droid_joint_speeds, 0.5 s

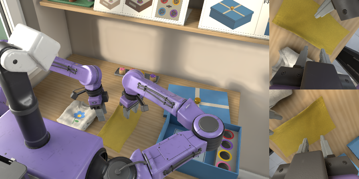R joints 105 47 84 117 -53 -97 32, 454 -112 74, 12 12 -99, 92 -39 6, 38. L joints 119 27 72 114 -43 -78 32, 392 -4 74, -1 -19 -98, -94 -34 8, 38. Torso joints 567. Base. Camera -247 -410 841, 71 28 -64, 38 -93 1

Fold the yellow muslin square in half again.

[-0.11, 0.17, 0.08, 0.10, 0.11, 0.01, -0.52, 0.59, -0.18, -0.08, 0.10, -0.18, -0.07, -0.09, -0.49, 0.59, -0.001, 0.000, 0.000, 0.000]
